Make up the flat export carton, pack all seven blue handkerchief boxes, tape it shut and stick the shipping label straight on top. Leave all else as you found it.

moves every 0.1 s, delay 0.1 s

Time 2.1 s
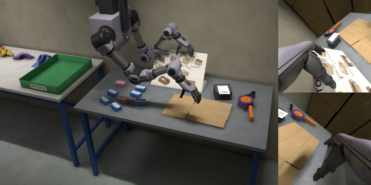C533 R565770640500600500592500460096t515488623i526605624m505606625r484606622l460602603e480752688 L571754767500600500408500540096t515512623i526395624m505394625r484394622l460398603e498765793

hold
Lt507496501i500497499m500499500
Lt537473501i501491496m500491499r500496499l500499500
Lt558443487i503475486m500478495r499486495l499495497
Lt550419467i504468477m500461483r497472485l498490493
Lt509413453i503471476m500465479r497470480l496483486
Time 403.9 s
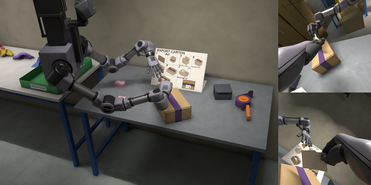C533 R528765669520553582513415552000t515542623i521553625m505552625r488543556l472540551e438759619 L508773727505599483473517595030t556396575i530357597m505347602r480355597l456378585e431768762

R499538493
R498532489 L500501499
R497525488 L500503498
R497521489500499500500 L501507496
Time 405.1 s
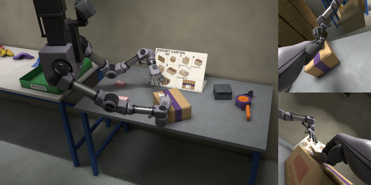C533 R526788660520553583512415551000t515542623i521553625m505552625r488543556l472540551e443752611 L511787718505598483473517595030t556396575i530357597m505347602r480355597l456378585e430773750

L501506496
L500502498
Rt501507498m500497499 L500500500
Rt501505499i500497499m500498499
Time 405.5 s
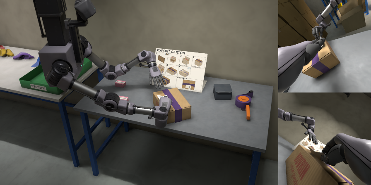C533 R526789659520553583512415551000t515541623i521553625m505552625r488543556l472540551e444750611 L511790716505598483473517595030t556396575i530357597m505347602r480355597l456378585e430774747

hold
hold
R500501500
hold
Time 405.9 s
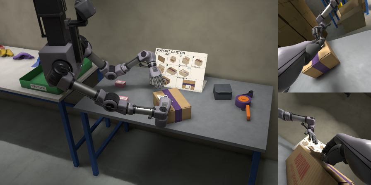C533 R526789659520553582512415552000t515541624i521554625m505552625r488543556l472540551e444750611 L511790716505598483473517595030t556396575i530357597m505347602r480355597l456378585e430774747

hold
hold
R501500501 L502503495
L504507488
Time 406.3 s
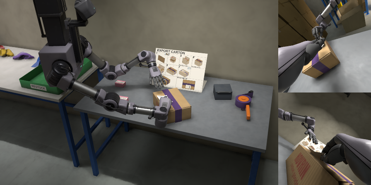C533 R526789659520553582513415551000t515541624i521554625m505552625r488543556l472540551e445750610 L511790716505599483473517595030t556396575i530357597m505347602r480355597l456378585e430774747

R502500500500501500500 L506511479
L506514475
R500501500 L504517480
R501500500e504494500 L503517487
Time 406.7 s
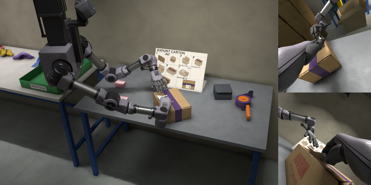C533 R526789659520553582513415551000t515541624i521554625m505552625r488543556l472540551e445749611 L514796707504598483473517595030t556396575i530357597m505347602r480355597l456378585e431775737

Re504493499 L502518493
L502517496
L500517498
L500515499
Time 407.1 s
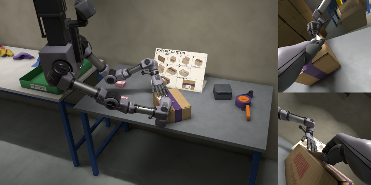C533 R527789659521553582513415551000t515541624i521554625m505553625r488543556l472540551e446747610 L514802705505598483473517595030t556396575i530357597m505346601r480355597l456378585e431776735

L499511500
L499508499
L499502498
L500495496m500504505r500502502
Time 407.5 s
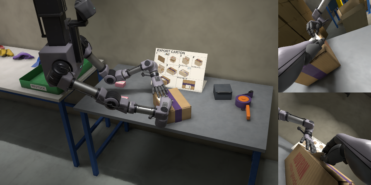C533 R527789660521553582513415551000t515540624i521554625m505553625r488543556l472540551e447747610 L515804705506598481474520594032t556396575i531355595m505343598r480353595l456378585e430777735

L501488491i500502503m500505506r500502502
R500499500e496506501 L503483487m500505506r500502502
R500499500e495507501 L504486483m500502503r500500501
R499501502e497505501 L505494482m500499499
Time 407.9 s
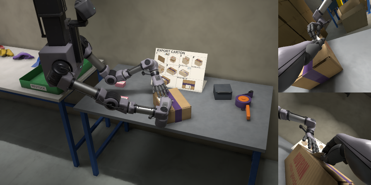C533 R527789660521553582513415551000t515540624i521553625m505553625r488543556l472540551e446749611 L516798700505598483473518595029t556396575i530357597m505349604r480355598l456378585e432775730

Re499502501 L503506486
Rt500507497 L502512492i500500499r500499498
R500499501 L501516498m500499499
R500498502 L501515499
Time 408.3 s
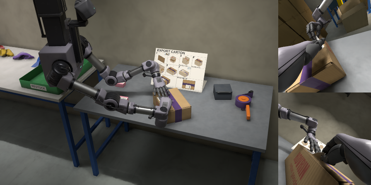C533 R527789660521553582513415551000t515540624i521553625m505553625r488543556l472540551e445749611 L517801696505598483473517595029t556396575i530357597m505347602r480356599l456378585e433775726

R500497501 L500512499r500499499
R500496501t500506498i500498499m500498499 L499510500i500500501r500499499
Rt500502500i500499500m500499500 Li500500501m500504505
R500498500t501500500i500501500m500501500 Lm500505506r500501501
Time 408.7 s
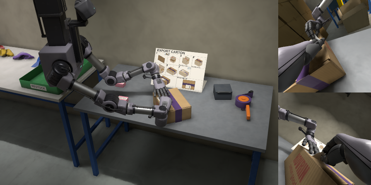C533 R527788661520553582513415551000t515540624i521553624m505552625r488543556l472540551e443752611 L517804696506598481474520594033t556396575i531355594m505343597r480353595l456378585e432775727

Rt500500499 Li500503503m500506507r500501501
Rt500500499i500501500m500502500 Lm500507508r500501500
Rt500499500i500502500 Li500503504r500501501
Rt500498500i500504500m500503500 Lm500507508r500504503
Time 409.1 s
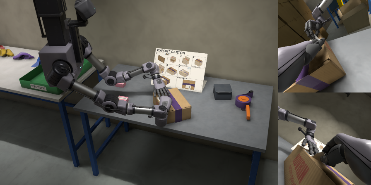C533 R527788661520553582513415551001t515538624i521554625m505554625r488543556l472540551e443753612 L517804696506598480474521594032t556396575i531355594m505343598r480353595l456378585e432776727

Rt499493500i501507500m500508500r500499503l500499502 Li499504505m500508509
Rt499490500i501508501m500509500r500498506l501498505
Rt499491500r500497507l501498506 Li499504505m500508509r500503503
Rt500493500r500499506l500499505 Lm500508509r500503504
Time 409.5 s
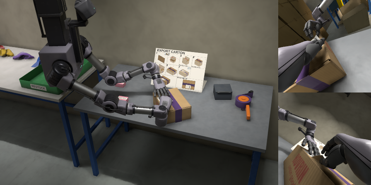C533 R527788661521553582513415551017t514530624i522562625m505562625r488541560l473538554e443753612 L518804696506598480474521594031t556396575i530356596m505344599r480355596l456378585e432775727

Rr500500504l500500503 Li500503504m500509509
Ri500501500m500501500r500500503l500500502 L498507501504499502500i499505505m500509510r500504504
Li499506506
Li499505505m500509510
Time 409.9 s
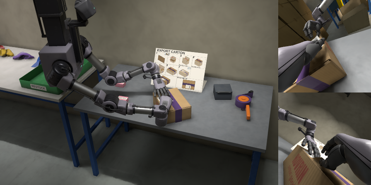C533 R527788661521553582513415551021t515528624i522564625m505564625r489540566l473538559e443753612 L518803696507598480474521594031t556396575i530356597m505345600r480356597l456378585e432775727

R498500497t500497501 Li500504503m500510510r500502503
R497500495 Lm500510510r500502503
R496500490t501498501 Lm500510511
R495499484 Li500502503m500510511r500503504
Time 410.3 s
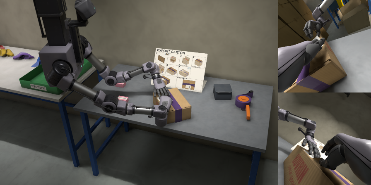C533 R527787660521553582513415551022t514528624i522564625m505564625r489540566l473538559e442754611 L518803695507598480474521594030t556396575i530357596m505345600r480356598l456378585e432776727

R494497477
R492493471t501499500 Lr500503504
R491486466t500502500 L498507502i499504504m500512512r500502503
R490482462 L498505501
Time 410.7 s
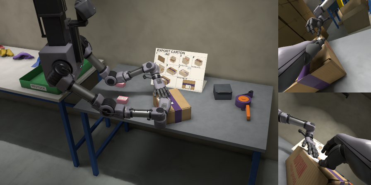C533 R524785649521553582513415552023t516527625i522564625m505564625r489540566l473538559e437759605 L518803695507598480474522594030t556396575i530357597m505345600r480355598l456378585e432776727

R491484466t499503500 L499498498m500512512
R494490478 L499491496m500512512r500503503
R497495492 L501486491i500501502r500501500
L504485485i500498499m500507507r500498498
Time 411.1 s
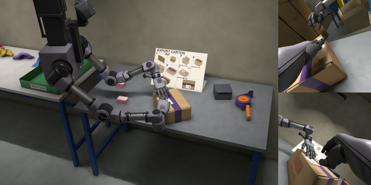C533 R522780639521553582513415552020t515529625i522564625m505564625r489540566l473538559e434761600 L517801694506598481473520594025t556396575i530360600m505352607r480358601l456378585e433775726

L506491480i500497497r500497497
L505499479m500495495r500498498
L503508486m500493493r500498497
L501515494m500492492r500498498
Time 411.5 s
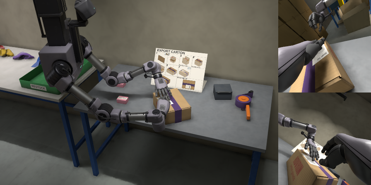C533 R522780639520553582513415551020t515530625i522564625m505564625r489540566l473538559e434761599 L520798686505598483473518595026t556396575i530357597m505354610r480356599l456378585e436772719

L500517499m500494494
L500516500
L500513500r500499498
L499509500r500501501
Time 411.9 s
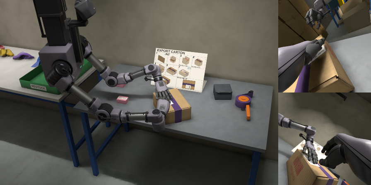C533 R522780639520553582513415551020t515530625i522564625m505564625r489540566l473538559e434761599 L520803686506598482473519594032t556396575i530355595m505343598r480353596l456378585e435773718

Lm500504505r500501500
Lm500505506r500502503
Li500503504m500506507r500503504
Lr500504504
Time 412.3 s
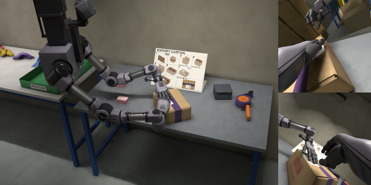C533 R522780639520553582513415551020t515530625i522564625m505564625r489540566l473538559e434761599 L520804686506598480474521594033t556396575i531355594m505343597r480353595l456378585e435773719

Li499504505m500506507r500504504
Lm500507508
L498506500m500507508
Li499504505m500508508r500504504
Lm500508509
R498501499
L498507501r501504505
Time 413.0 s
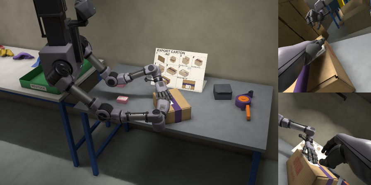C533 R522779639521553582513415551020t515530625i522564625m505564625r489540566l473538559e434761599 L520804685507598480474521594031t556396575i530356596m505345599r480355597l456378585e435773719

Lm500508509
Lm500509510
Lr500503504
R499498498 L498503502m500509510
R498495496 L498496502
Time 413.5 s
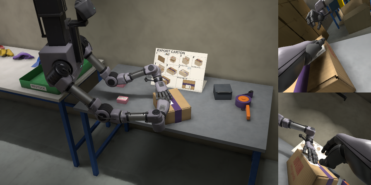C533 R522780639521553582513415551020t515530625i522564625m505564625r489540566l473538559e434761599 L521803685507598479474522594031t556396575i530357597m505345600r480356598l456378585e435773719

R497491493 L498483503i500504503m500509510r500502502
R496486491 L498466505i500503503m500508508r500503503
R495480488 L497454507i500498497m500503503r500498498
R493474483 L496449510i500496496m500495495r500497497
